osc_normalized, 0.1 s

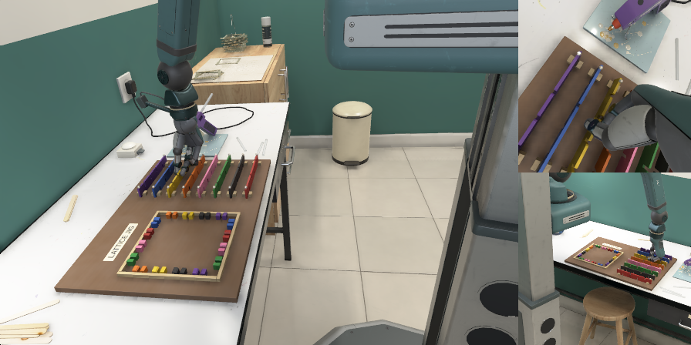R 550 -55 794, -6 61 -79, 1 -79 -61, 0, tips 37 50 119, 20 48 122, 5 40 64. Base. Camera 38 565 1219, 39 -78 -50, -91 -40 -8

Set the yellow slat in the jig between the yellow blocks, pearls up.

[0.000, 0.000, 0.049, 0.000, 0.000, 0.000, 1.00, 0.000, 0.000, 0.000, 0.000, 0.000, 0.000, 0.000, 0.000, 0.000, 0.000, 0.000, 0.000]
